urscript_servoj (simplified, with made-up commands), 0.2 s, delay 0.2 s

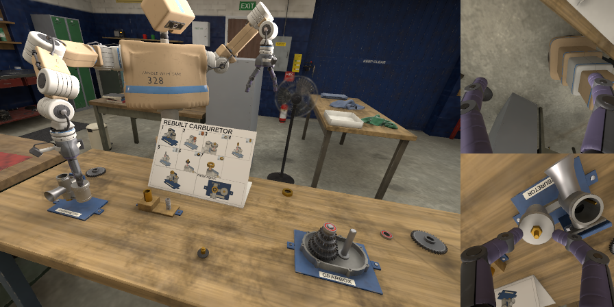R joints 100 30 -127 66 -63 20 -74, 477 -360 132, -1 0 -100, -92 -38 1, 37, tips 0 -27 146, 0 27 146. L joints -18 139 33 109 -77 44 -133, 326 391 393, 0 0 -100, 0 -100 0, 126, tips 0 75 146, 0 -74 147. Torso joints 610. Base. Camera 1206 -118 544, -83 35 -44, 36 93 5
right: servoj([1.7402, 0.5160, -2.2211, 1.1476, -1.1007, 0.3577, -1.2942])
right: rq_move(180)
right: set_thumb([0.000, -0.027, 0.146])
right: set_index([0.000, 0.027, 0.146])
left: servoj([-0.3140, 2.4184, 0.5673, 1.9079, -1.3356, 0.7692, -2.3227])
left: rq_move(0)
left: set_thumb([0.000, 0.075, 0.146])
left: set_index([0.000, -0.074, 0.147])
set_torso([0.610])
set_base([0.000, 0.000, 0.0000])

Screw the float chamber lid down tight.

right: servoj([1.7473, 0.5148, -2.2370, 1.1600, -1.0839, 0.3569, -2.2229])
right: rq_move(206)
right: set_thumb([0.000, -0.018, 0.146])
right: set_index([0.000, 0.021, 0.146])
